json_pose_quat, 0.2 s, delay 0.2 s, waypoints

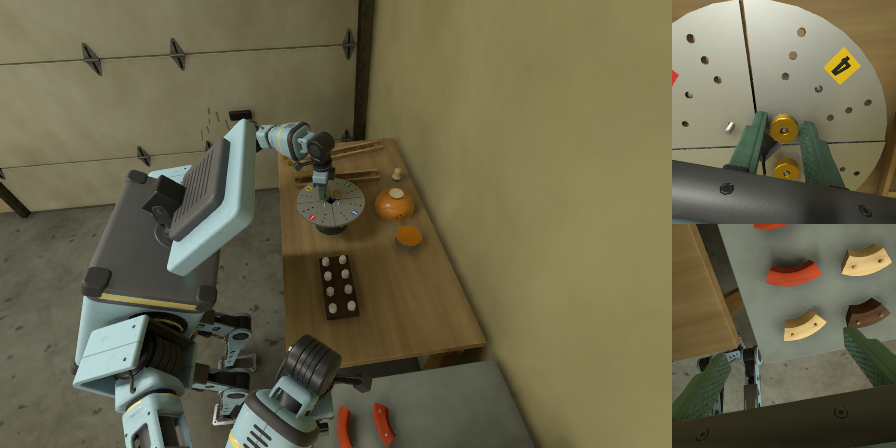R 420 -362 1026, 1 0 -100, 0 -100 0, 110. L 511 351 941, 0 0 -100, 28 96 0, 33. Base. Camera 429 -549 1769, 10 66 -74, 99 -15 0
{"right": {"position": [0.420, -0.362, 1.026], "rotation": [0.001, -1.000, 0.000, -0.004], "gripper": 0.110}, "left": {"position": [0.511, 0.351, 0.941], "rotation": [0.001, -0.142, -0.990, 0.002], "gripper": 0.033}, "base": [0.000, 0.000, 0.000]}

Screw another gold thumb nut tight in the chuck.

{"right": {"position": [0.420, -0.362, 1.025], "rotation": [0.000, -1.000, 0.000, 0.000]}, "left": {"position": [0.511, 0.351, 0.942], "rotation": [0.001, 0.115, -0.993, 0.002]}}
